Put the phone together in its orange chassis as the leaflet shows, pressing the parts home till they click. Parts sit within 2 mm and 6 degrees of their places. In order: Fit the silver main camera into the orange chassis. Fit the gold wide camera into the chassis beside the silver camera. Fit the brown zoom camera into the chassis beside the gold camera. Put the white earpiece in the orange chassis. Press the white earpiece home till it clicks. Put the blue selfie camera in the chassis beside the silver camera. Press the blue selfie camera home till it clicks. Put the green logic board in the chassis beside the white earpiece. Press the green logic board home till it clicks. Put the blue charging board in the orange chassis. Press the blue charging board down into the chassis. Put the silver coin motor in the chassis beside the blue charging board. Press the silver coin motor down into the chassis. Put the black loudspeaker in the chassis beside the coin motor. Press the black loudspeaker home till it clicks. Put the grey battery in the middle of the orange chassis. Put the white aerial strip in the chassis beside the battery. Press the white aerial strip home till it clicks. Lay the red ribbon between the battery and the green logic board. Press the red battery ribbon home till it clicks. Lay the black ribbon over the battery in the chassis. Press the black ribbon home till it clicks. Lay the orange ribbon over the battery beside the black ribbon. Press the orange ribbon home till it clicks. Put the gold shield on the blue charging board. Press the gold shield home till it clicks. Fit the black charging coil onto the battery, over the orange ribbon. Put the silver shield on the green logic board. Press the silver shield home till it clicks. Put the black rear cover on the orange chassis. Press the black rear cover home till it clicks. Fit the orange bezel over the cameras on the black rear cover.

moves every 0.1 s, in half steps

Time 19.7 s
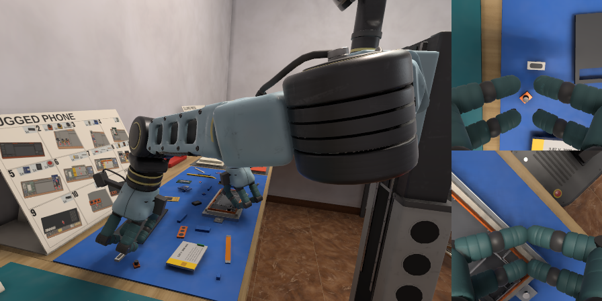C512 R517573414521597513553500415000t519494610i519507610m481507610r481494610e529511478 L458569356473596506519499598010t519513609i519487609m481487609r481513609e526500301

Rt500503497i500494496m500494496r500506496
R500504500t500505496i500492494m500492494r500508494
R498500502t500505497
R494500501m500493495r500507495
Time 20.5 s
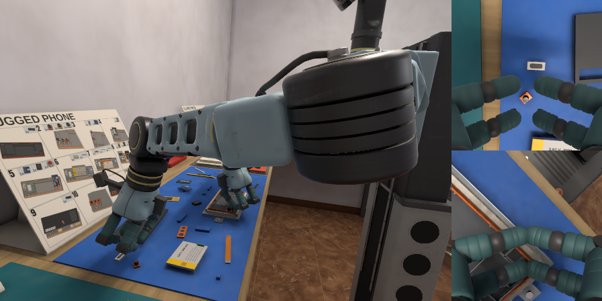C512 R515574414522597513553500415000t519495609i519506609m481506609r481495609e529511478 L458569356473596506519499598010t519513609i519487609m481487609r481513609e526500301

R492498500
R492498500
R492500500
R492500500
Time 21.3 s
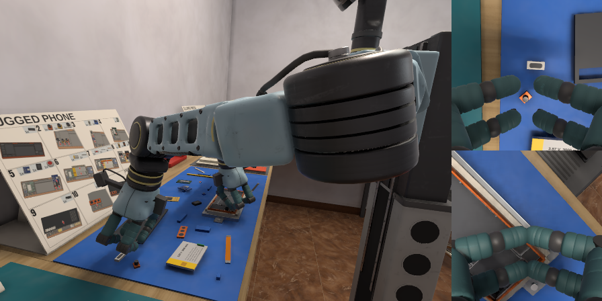C512 R512573414521597513553500415000t519495609i519506609m481506609r481495608e528511477 L458569356473596506519499598010t519513609i519487609m481487609r481513609e526500301

R500510500
hold
R502510500r500506497
hold
hold
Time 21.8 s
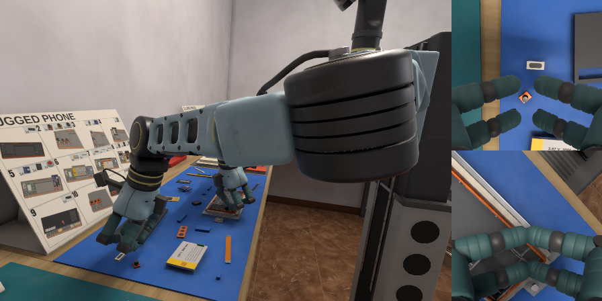C512 R512574414521597513553500415000t519495609i519506609m481506609r481496606e528511477 L458569356473596506519499598010t519513609i519487609m481487609r481513609e526500301

hold
R504498501
R506490501r500505499
R506488501t500501499i500497497m500497497r500502500
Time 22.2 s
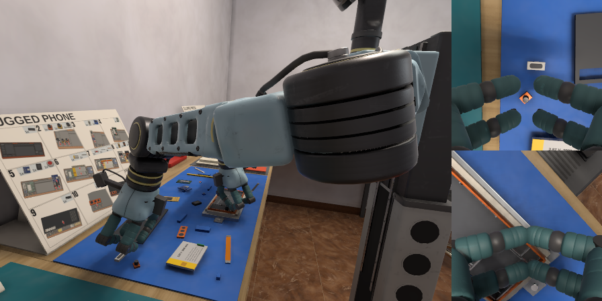C512 R512573414521597513553500415000t519495609i519506609m481506609r481495608e528511477 L458569355473596506519499598010t519513609i519487609m481487609r481513609e526501301

R506488501t500495500i500504499m500503499r500495501
R506490503t500491500i500508500m500508499r500491501
Ri500508500r500491501
Rm500506500
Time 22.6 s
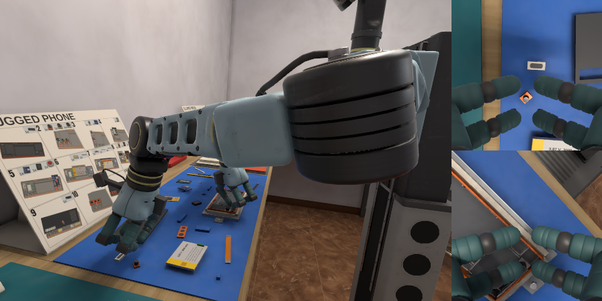C512 R513572414522597513553500415010t519487609i519513609m481513609r481488609e528510477 L458569355473596506519499598010t519513609i519487609m481487609r481513609e526500301

R502498500
hold
hold
hold
R495502503
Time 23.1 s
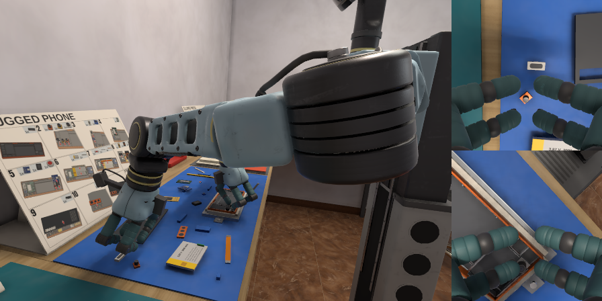C512 R513572414522597513553500415013t519486609i519514609m481515609r481486609e528510477 L458569356473596506519499598010t519513609i519487609m481487609r481513609e526500301

R491504504502500498500
R489504504
R491504504
R495504503
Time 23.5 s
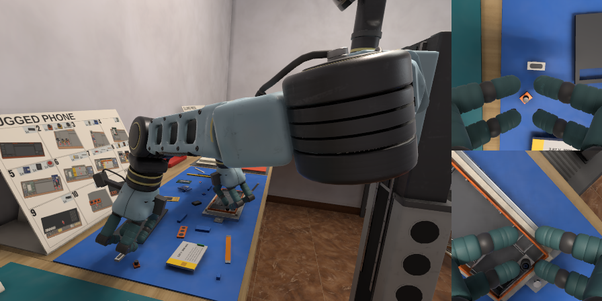C512 R511573415523596514553500415013t519486609i519514609m481515609r481486609e528510476 L458569356473596506519499598010t519513609i519487609m481487609r481513609e526500301

hold
hold
hold
Rt500505500i500495500m500495500r500505500
hold
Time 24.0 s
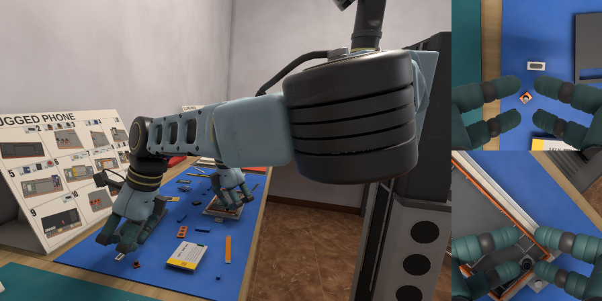C512 R511573415522596514553500415009t519488609i519513609m481513609r481487609e528510476 L458569356473596506519499598010t519513609i519487609m481487609r481513609e526500301

Rm500495500r500505500
Rt500505500i500495500m500495500r500505500
Rt500505500i500495500m500495500r500505500
Ri500495500m500495500r500505500
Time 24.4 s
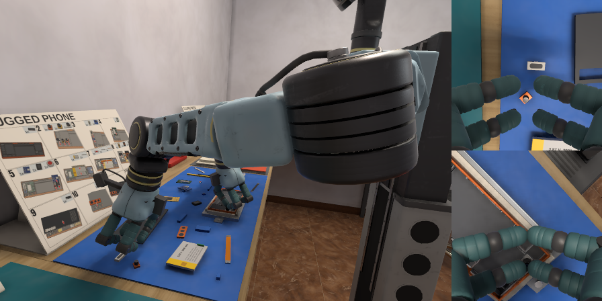C512 R511573415522596514553500415000t519494609i519507609m481508610r481492610e528510476 L458569356473596506519499598010t519513609i519487609m481487609r481513609e526500301

R502496502t500499500i500500499m500499499r500501499
R502490502t500500498i500498497m500496496r500504496
R502482502t500502497i500496495m500494494r500506494
R502474500t500503497i500495496
R502468500
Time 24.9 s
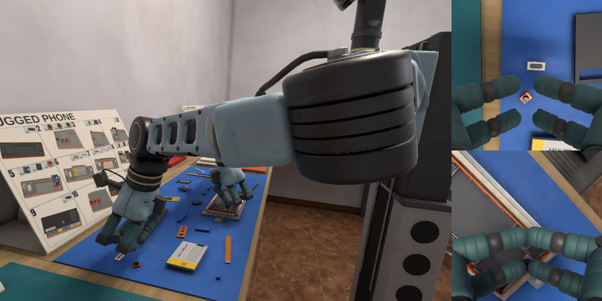C512 R511571415522596514553500415000t519494607i519506607m481508609r481492609e528509477 L458569356473596506519499598010t519513609i519487609m481487609r481513609e526500301

R504466501t500502499
R504470501
hold
hold
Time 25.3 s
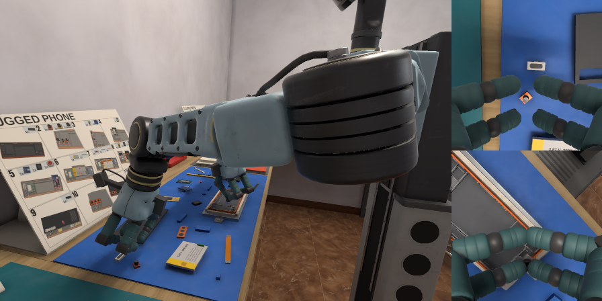C512 R511566415522596514553500415000t519494607i519506607m481508609r481492609e527507477 L458569356473596506519499598010t519513609i519487609m481487609r481513609e526500301

hold
hold
hold
R510502500
R516508499
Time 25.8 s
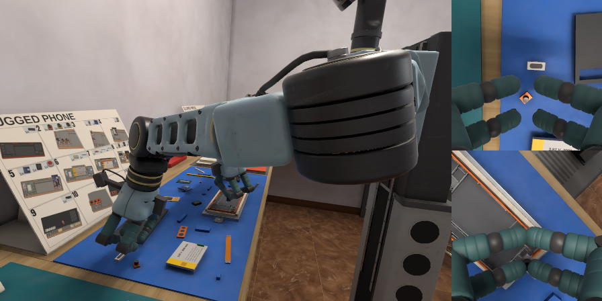C512 R511566415522596514553500415000t519494607i519506607m481508609r481492609e527507477 L458569356473596506519499598010t519513609i519487609m481487609r481513609e526500301

R518520499
R516528499
R512534500
R508534500
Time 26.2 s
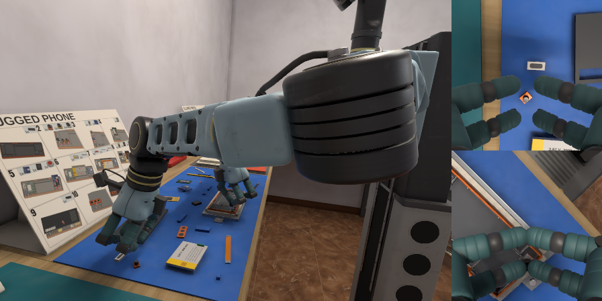C512 R513570414522596515553501415000t519494607i519506607m481508609r481492609e528509477 L458569356473596506519499598010t519513609i519487609m481487609r481513609e526500301

R504526501
hold
hold
hold
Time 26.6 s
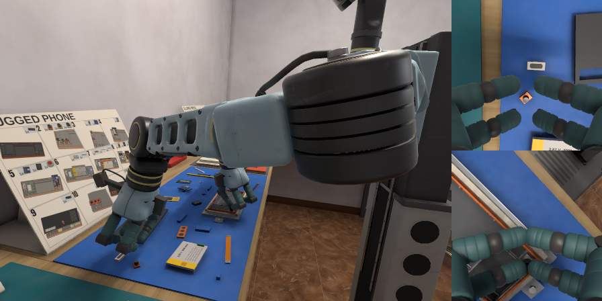C512 R513573414522596514553500415000t519494607i519506607m481508609r481492609e528510477 L458569356473596506519499598010t519513609i519487609m481487609r481513609e526500301

hold
R504500501
R506500499500504502500
hold
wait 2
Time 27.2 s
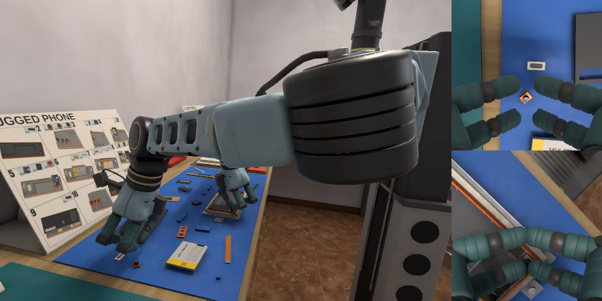C512 R514573414522597514552501414000t519494607i519506607m481509609r481492609e528511477 L458569356473596506519499598010t519513609i519487609m481487609r481513609e526500301

hold
R502506500
R502512500
hold
R502510502
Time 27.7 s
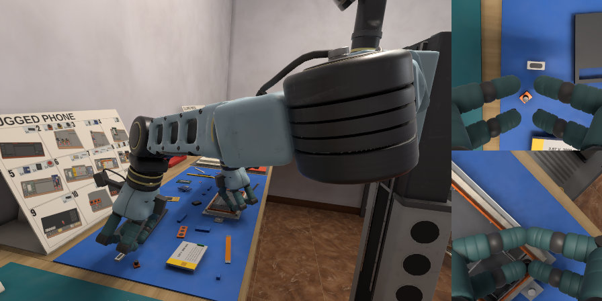C512 R514574414522597514551501414000t519494607i519506607m481509609r481492609e528511477 L458569356473596506519499598010t519513609i519487609m481487609r481513609e526500301

R502508502
R502506502500500498500
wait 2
R501502504
R501498504t500500499i500499499m500496498r500503498
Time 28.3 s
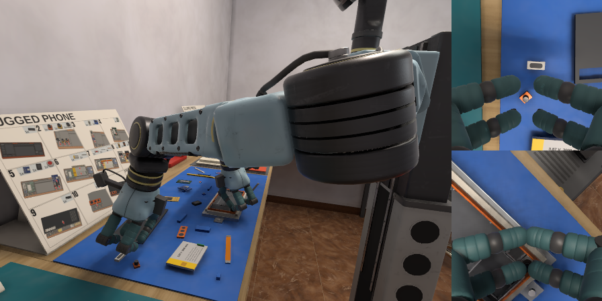C512 R514574414522597514552500414000t519494607i519506607m481509608r481492608e528511477 L458569356473596506519499598010t519513609i519487609m481487609r481513609e526500301

Rt500495501i500504501m500501500r500498500
R503496505t500492502i500508502m500505501r500494501
R503490505m500506501
R503484507t500497501i500505501r500496501
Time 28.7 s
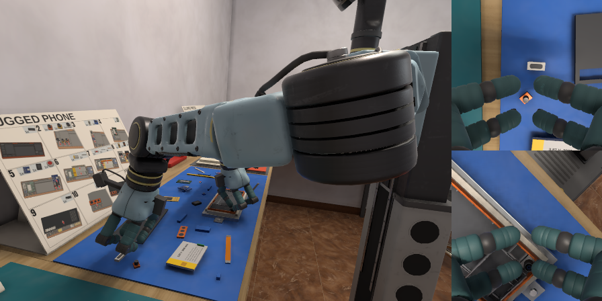C512 R514573414522596514551500414010t519487609i519512609m481513609r481487609e528511477 L458569356473596506519499598010t519513609i519487609m481487609r481513609e526500301

R500474520t500499500m500502500
R496468544500502500500
R491464578m500499500
R489466608500504500500
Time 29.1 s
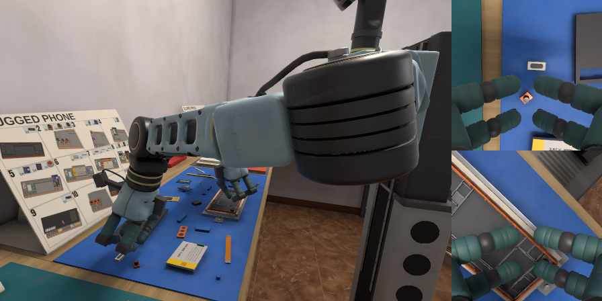C512 R513569422522597514551500414011t519486609i519514609m481514609r481487609e529509483 L458569355473596506519499598010t519513609i519487609m481487609r481513609e526500301

R487470630500504498500
R484476646500504498500
R483484652502504498500
R484492656502504498500
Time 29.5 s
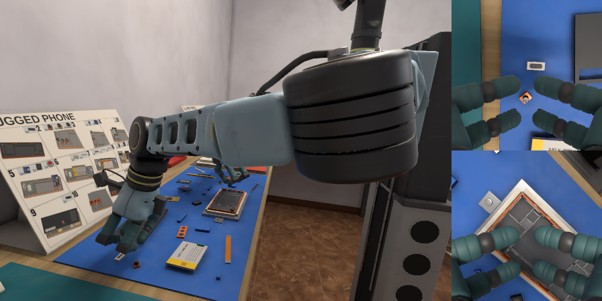C512 R510565443523597513549500413011t519486609i519514609m481513609r481487609e534505500 L458569356473596506519499598010t519513609i519487609m481487609r481513609e526500301

R484498658502504498500
R484502656502506498500
R486508646
R486514634502504500500
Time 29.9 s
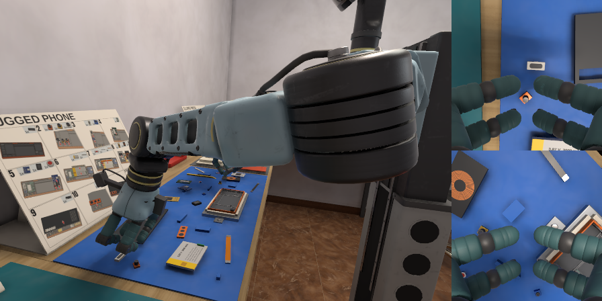C512 R507566467524596512546500411011t519486609i519514609m481513609r481487609e543503515 L458569356473596506519499598010t519513609i519487609m481487609r481513609e526500301

R490520614
R492524592502502500500
R496518560
hold
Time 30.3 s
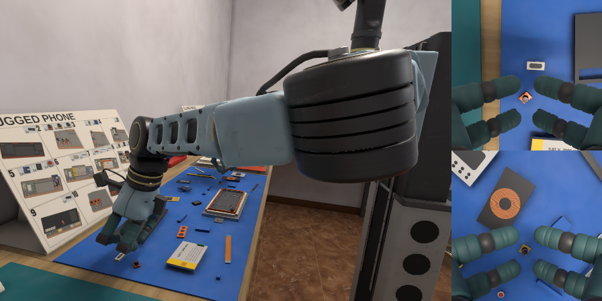C512 R505569481524596512546500411011t519486609i519514609m481513609r481487609e550502522 L458569356473596506519499598010t519513609i519487609m481487609r481513609e526500301

R502504513
hold
R502500500
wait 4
R500498498
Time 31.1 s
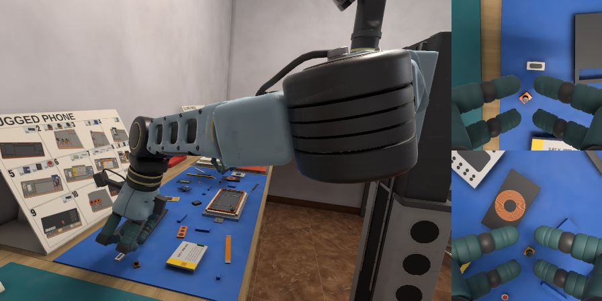C512 R505569481524596513546501411011t519486609i519514609m481513609r481487609e550502522 L458569356473596506519499598010t519513609i519487609m481487609r481513609e526500301

hold
hold
hold
hold
R502514498
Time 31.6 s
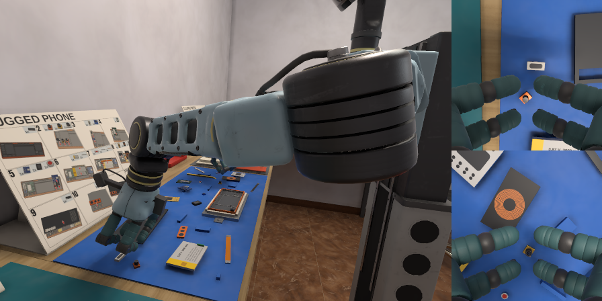C512 R505569481524596513546501411011t519486609i519514609m481513609r481487609e550502522 L458569356473596506519499598010t519513609i519487609m481487609r481513609e526500301

R502528498
R503540496498500502500
R502540498
R504532499
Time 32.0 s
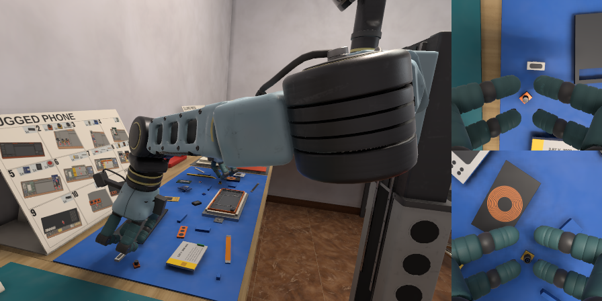C512 R505575481524596512545500411011t519486609i519514609m481513609r481487609e550504521 L458569356473596506519499598010t519513609i519487609m481487609r481513609e526500301

R504522501
R502514500
R502506500
hold
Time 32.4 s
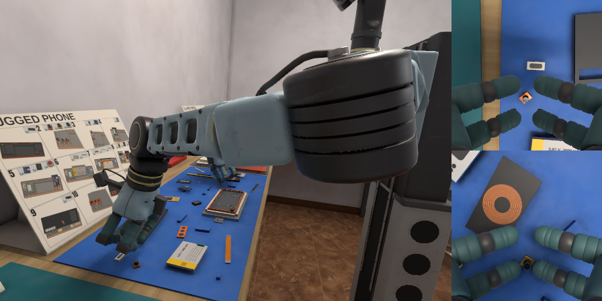C512 R505577481523596512546500411011t519486609i519514609m481513609r481487609e550506521 L458569356473596506519499598010t519513609i519487609m481487609r481513609e526500301

R502500500t500505500i500495500m500495500r500505500
hold
Rt500505500i500495500m500495500r500505500
Rt500505500i500495500m500495500r500505500
